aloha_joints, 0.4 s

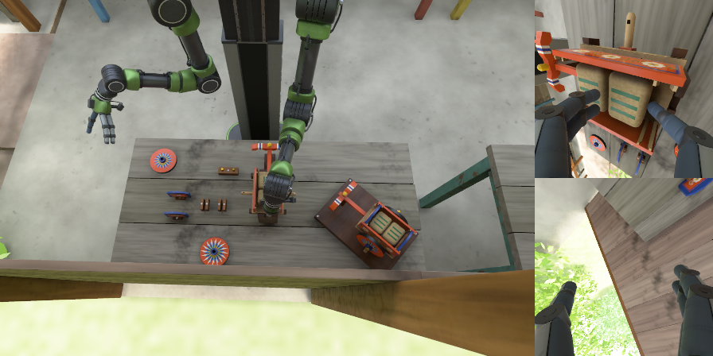R joints 67 -12 132 0 -72 -100, 334 -577 262, 78 -20 -59, 46 83 32, 126, tips 0 -75 146, 12 74 147, -12 74 147. L joints -12 21 90 3 -96 -162, 538 80 170, -43 -14 -89, 90 0 -44, 64, tips 0 41 145, 12 -40 146, -12 -40 147. Torso joints 728. Base. Camera 882 109 1302, -35 -3 -94, -3 100 -2
[-0.217, 0.360, 1.579, 0.054, -1.670, -2.830, 0.51, 0.000, 0.041, 0.145, 0.012, -0.040, 0.146, -0.012, -0.040, 0.147, 1.162, -0.207, 2.311, 0.009, -1.249, -1.754, 1.00, 0.000, -0.075, 0.146, 0.012, 0.074, 0.147, -0.012, 0.074, 0.147, 0.728, 0.000, 0.000, 0.000]

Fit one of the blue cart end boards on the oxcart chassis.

[-0.214, 0.388, 1.582, 0.055, -1.701, -2.831, 0.50, 0.000, 0.041, 0.145, 0.012, -0.040, 0.147, -0.012, -0.040, 0.147, 1.162, -0.208, 2.311, 0.008, -1.249, -1.753, 1.00, 0.000, -0.075, 0.146, 0.012, 0.074, 0.146, -0.012, 0.074, 0.147, 0.728, 0.000, 0.000, 0.000]
